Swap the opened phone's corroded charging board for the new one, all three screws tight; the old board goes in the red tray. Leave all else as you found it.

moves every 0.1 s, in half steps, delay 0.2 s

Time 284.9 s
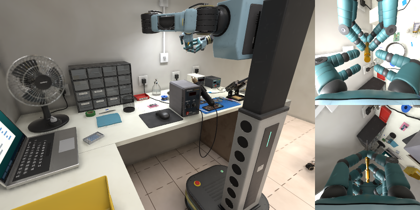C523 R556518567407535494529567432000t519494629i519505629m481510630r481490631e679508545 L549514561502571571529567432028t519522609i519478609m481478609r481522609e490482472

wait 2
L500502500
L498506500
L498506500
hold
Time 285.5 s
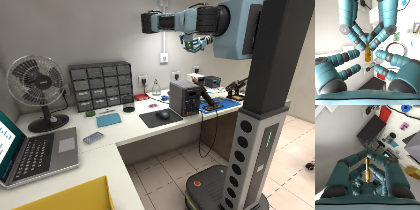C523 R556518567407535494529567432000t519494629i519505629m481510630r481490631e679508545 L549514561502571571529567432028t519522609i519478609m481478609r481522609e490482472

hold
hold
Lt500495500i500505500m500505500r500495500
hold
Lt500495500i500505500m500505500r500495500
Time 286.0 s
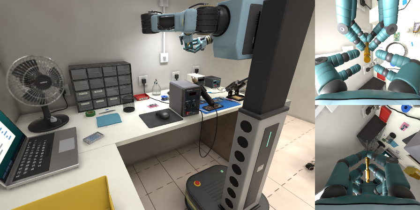C523 R556518567407535494529567432000t519494629i519505629m481510630r481490631e679508545 L549515561502571571529567432028t519522609i519478609m481478609r481522609e490482472

Lt500495500i500505500m500505500r500495500
Lt500495500i500505500m500505500r500495500
Lt500495500i500505500m500505500r500495500
Lt500495500i500505500m500505500r500495500
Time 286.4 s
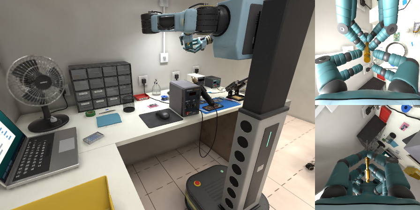C523 R556518567407535494529567432000t519494629i519505629m481510630r481490631e679508545 L549515561502571571529567432015t519516609i519484609m481484609r481516609e490482472

Lt500495500i500505500m500505500r500495500
Lt500500499i500499500m500505500r500495500
Lt500501499i500499499m500505500r500495500
Lm500505500r500495500
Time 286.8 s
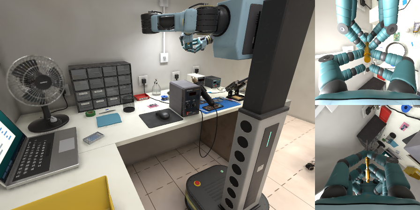C523 R556518567407535494529567432000t519494629i519505629m481510630r481490631e679508545 L549515561502571571529567432007t519511610i519488610m481489609r481511609e490482472

Lt500498499i500502498m500501499r500499499
Lt500497499i500505498m500502498r500498498
Lt500495497i500507496m500504495r500496495
Li500508496
hold
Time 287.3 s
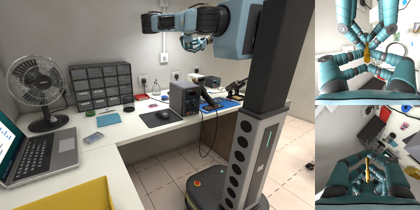C523 R556518567407535494529567432000t519494629i519505629m481510630r481490630e679508545 L549515561502571571529567432006t519511608i519488609m481494608r481506608e490482472

Lt500496498
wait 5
Rt500507497i500488494m500485493r500515493
Rt500497499i500501498m500497497r500503497
Rt500485501i500516501m500510500r500490500
Rt500481502i500521502m500515501r500485501
Rm500516501r500484501
Rt500492501m500510501r500490501
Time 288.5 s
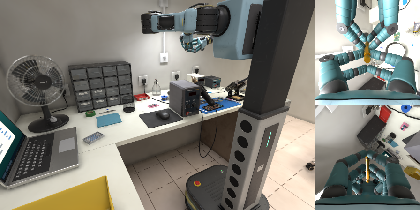C523 R556518567407535494529567432001t519490629i519507629m481512630r481488630e679508545 L549515561502571571529567432006t519510609i519488609m481494607r481506607e490482472

Rm500504500r500496500
hold
hold
hold
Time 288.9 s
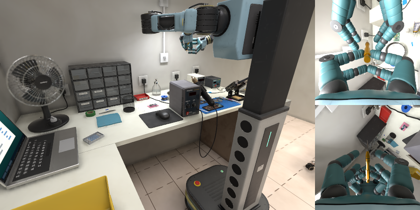C523 R556518567407535494529567432035t519474631i519525631m481526631r481474631e679508545 L549515561502571571529567432006t519510609i519488609m481494607r481506607e490482472

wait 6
R498498496
hold
hold
hold
hold
R540484499
R578470501
R613458505500504498500 L502498498
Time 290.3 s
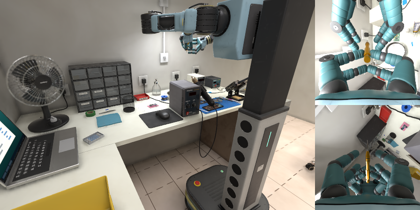C523 R555518567407535494529567432035t519474631i519525631m481526631r481474631e679508545 L549515561502571571529567432006t519510609i519488609m481494607r481506607e490482472

R623456504498512494500
R610464503491538483500
R590476502482564471500
R570486501474584464500
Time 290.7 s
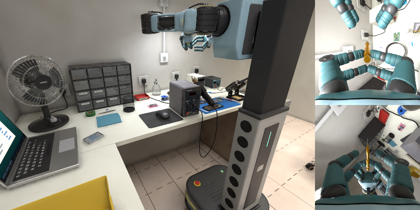C523 R572512568407537498527566430035t519474631i519526631m481526631r481474631e695500538 L549515561502571571529567432006t519510609i519488609m481494607r481506607e490482472

R558490504468596464500
R553490509462604470500
R551490513458606477500
R551492513455606485500
